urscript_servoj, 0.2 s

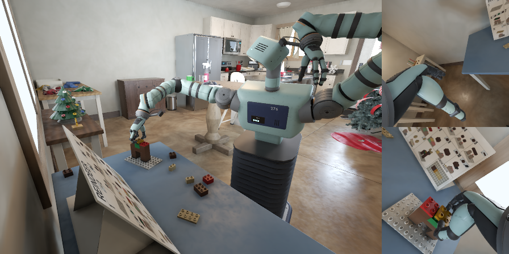R joints 55 103 -44 99 107 -51 29, 572 -456 835, -1 2 -100, 100 7 -1, 16, tips 14 19 91, 14 58 91, 5 38 53. L joints 170 72 -82 124 -122 154 -129, 330 151 1136, 0 0 -100, -82 -57 0, 81, tips 13 10 103, 18 -89 104, 3 -90 105. Torso joints 104. Base. Camera 1060 188 1194, -77 -54 -34, -58 82 0
servoj([0.9644, 1.7972, -0.7611, 1.7274, 1.8611, -0.8815, 0.5006]) # right
rq_move(203) # right
set_thumb([0.014, 0.019, 0.091]) # right
set_index([0.014, 0.058, 0.091]) # right
set_middle([0.005, 0.038, 0.053]) # right
servoj([2.9612, 1.2560, -1.4249, 2.1560, -2.1317, 2.6948, -2.2439]) # left
rq_move(0) # left
set_thumb([0.013, 0.010, 0.103]) # left
set_index([0.018, -0.089, 0.104]) # left
set_middle([0.003, -0.090, 0.105]) # left
set_torso([0.104])
set_base([0.000, 0.000, 0.0000])

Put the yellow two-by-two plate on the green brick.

servoj([0.9575, 1.7974, -0.7627, 1.7281, 1.8634, -0.8714, 0.4878]) # right
rq_move(252) # right
set_thumb([0.014, 0.032, 0.086]) # right
set_index([0.016, 0.045, 0.085]) # right
set_base([0.000, 0.000, -0.0002])
